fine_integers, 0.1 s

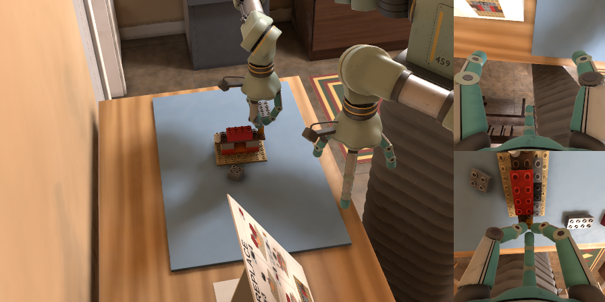R 365 -356 100, 1 0 -100, -94 -34 0, 7, tips 0 -12 146, 9 6 146, -10 6 146. L 483 -2 244, 0 0 -100, 0 -100 0, 142, tips 0 82 147, 71 -41 147, -71 -41 147. Base. Camera 1209 457 1066, -49 -55 -67, -72 69 -4
36455,-35556,9987,-25662,18091,-85,708,0,-1233,14638,929,581,14616,-982,565,14612,48295,-210,24431,-31407,-34,55,14210,0,8201,14657,7110,-4104,14652,-7110,-4104,14653,0,0,0

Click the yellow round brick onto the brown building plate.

38758,-34653,11624,-24714,19368,-65,2449,0,-2373,14684,2052,1208,14668,-2052,1196,14661,48212,-173,24478,-31405,-34,59,14210,0,8201,14656,7110,-4104,14652,-7110,-4104,14653,1,4,0
